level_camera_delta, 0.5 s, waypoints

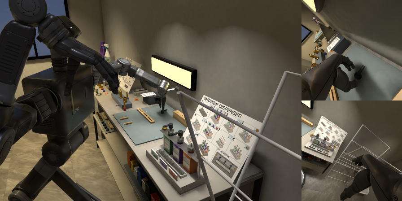R -159 187 551, 0 100 0, 97 0 24, 96, tips 15 -12 123, 21 106 124, 4 106 125, -13 107 122, -28 104 102. L 71 678 1546, 0 100 0, 17 0 -99, 34, tips 15 -23 124, 24 -71 125, 6 -71 125, -10 -40 66, -22 -39 60. Base. Camera 736, -1 37 93, 100 2 0

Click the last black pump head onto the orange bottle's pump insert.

R500500500500500500500t500500500 L500532499500500500499t500500500i500500500m500500500r500500500l500500499 B500500500
